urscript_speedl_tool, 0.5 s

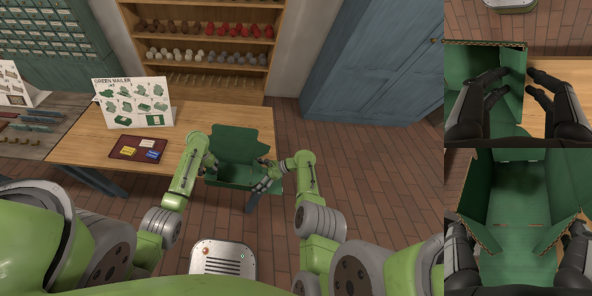R 169 774 359, -68 73 8, 13 2 99, 126, tips 19 -84 140, 18 84 140, -18 85 140, -18 -84 140. L -68 750 382, 11 99 3, -98 10 16, 28, tips 19 22 147, 18 -22 146, -18 -21 147, -18 21 147. Base. Camera 808, 0 82 57, 100 0 0

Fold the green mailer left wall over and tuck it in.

speedl(in_tool([0.000, 0.000, 0.000, 0.00, 0.00, 0.00]), a=5) # right
rq_move(0) # right
set_thumb([-0.002, 0.001, 0.001]) # right
set_index([0.000, 0.000, 0.000]) # right
set_middle([0.000, 0.000, 0.000]) # right
set_ring([0.000, 0.000, 0.000]) # right
speedl(in_tool([0.006, 0.000, 0.021, -0.19, -0.52, 0.02]), a=5) # left
rq_move(220) # left
set_thumb([0.000, -0.014, -0.006]) # left
set_index([0.000, 0.018, -0.006]) # left
set_middle([0.000, 0.022, -0.007]) # left
set_ring([0.000, -0.019, -0.007]) # left
set_base([0.000, 0.000, 0.000])
